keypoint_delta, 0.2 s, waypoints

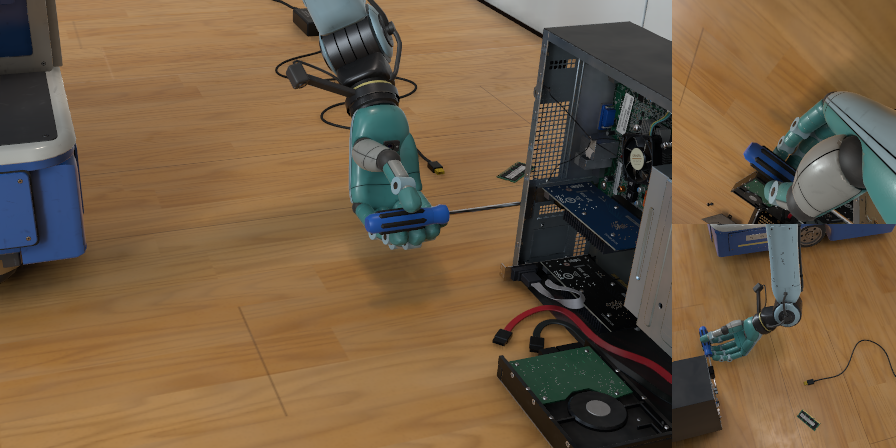R 90 482 917, 36 2 -93, -9 100 -1, 19, tips 18 37 148, 26 75 150, 5 74 149, -15 72 145, -33 70 130. Camera 573, 1 47 88, 100 -3 0

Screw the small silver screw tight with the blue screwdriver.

R500500500499515500502484501t499512497i499494498m501496498r501498499l500500500
